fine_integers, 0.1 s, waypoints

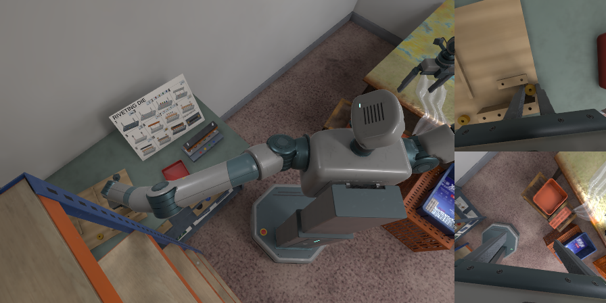R 452 -413 314, 0 0 -100, 0 -100 0, 128. L -42 899 21, 0 0 -100, 48 -87 0, 29. Base. Camera -306 398 1253, 42 4 -91, 3 -100 -3
45172,-41331,31403,31414,-12,-21,12800,-4220,89918,2141,30386,7846,-6,2886,0,0,0

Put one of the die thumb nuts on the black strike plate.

45189,-41355,31389,31422,-16,-1,12800,-4163,89934,3589,30500,7715,21,0,11,-25,1
